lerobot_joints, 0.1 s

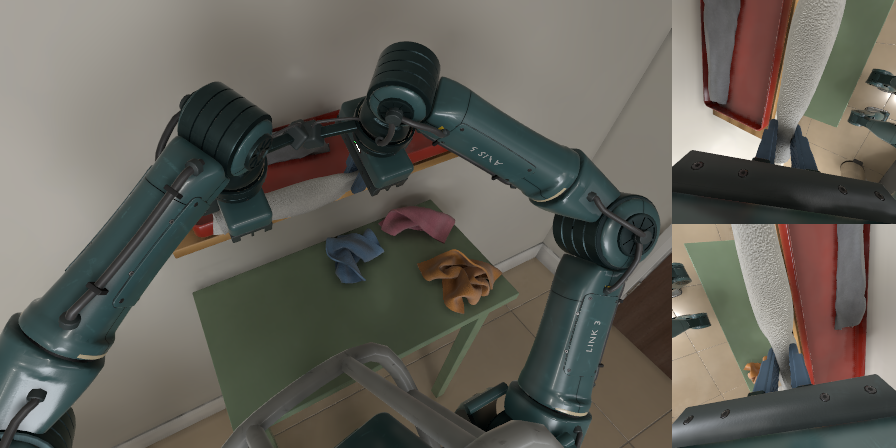R joints 150 31 -100 79 -62 104 -42, 429 -167 452, 42 0 -91, 91 1 42, 15. L joints 147 6 -97 62 120 -102 -32, 432 7 454, 42 1 -91, -91 0 -42, 18. Torso joints 250. Base. Camera 53 44 836, 60 -29 -75, -44 -90 -1
{"right_j1.pos": 149.8, "right_j2.pos": 31.3, "right_j3.pos": -99.9, "right_j4.pos": 79.3, "right_j5.pos": -62.0, "right_j6.pos": 103.8, "right_j7.pos": -41.8, "right_grip.pos": 13, "left_j1.pos": 147.4, "left_j2.pos": 6.2, "left_j3.pos": -97.1, "left_j4.pos": 62.4, "left_j5.pos": 120.3, "left_j6.pos": -102.2, "left_j7.pos": -32.4, "left_grip.pos": 16, "t1.pos": 250.0, "forward.pos": 0.0, "left.pos": 0.0, "turn_left.pos": 0.0}

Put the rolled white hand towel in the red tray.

{"right_j1.pos": 149.8, "right_j2.pos": 29.3, "right_j3.pos": -99.7, "right_j4.pos": 74.3, "right_j5.pos": -62.7, "right_j6.pos": 105.4, "right_j7.pos": -44.5, "right_grip.pos": 11, "left_j1.pos": 147.3, "left_j2.pos": 3.7, "left_j3.pos": -96.8, "left_j4.pos": 56.1, "left_j5.pos": 119.4, "left_j6.pos": -104.3, "left_j7.pos": -35.7, "left_grip.pos": 14, "t1.pos": 249.9, "forward.pos": 0.1, "left.pos": 0.0, "turn_left.pos": 0.0}
